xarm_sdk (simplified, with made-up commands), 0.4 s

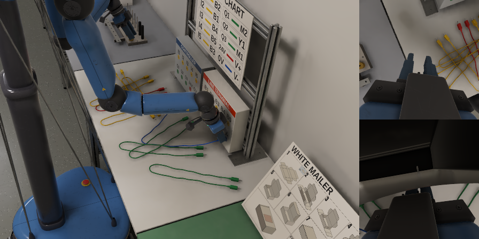R 562 -342 77, 42 0 -91, 0 -100 0, 11. L 426 367 176, 43 -26 -87, -52 -85 0, 26. Base. Camera -98 -1372 1182, 32 69 -65, 92 -38 5
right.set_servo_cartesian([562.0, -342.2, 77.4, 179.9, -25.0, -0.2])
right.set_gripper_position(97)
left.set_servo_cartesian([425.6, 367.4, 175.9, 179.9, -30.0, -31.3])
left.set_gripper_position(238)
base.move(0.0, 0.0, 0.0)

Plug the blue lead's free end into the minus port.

right.set_servo_cartesian([561.2, -342.2, 78.1, 179.9, -24.9, -0.2])
right.set_gripper_position(233)
left.set_servo_cartesian([425.0, 367.6, 176.0, 179.9, -30.0, -31.3])
base.move(0.1, 0.0, 0.0)
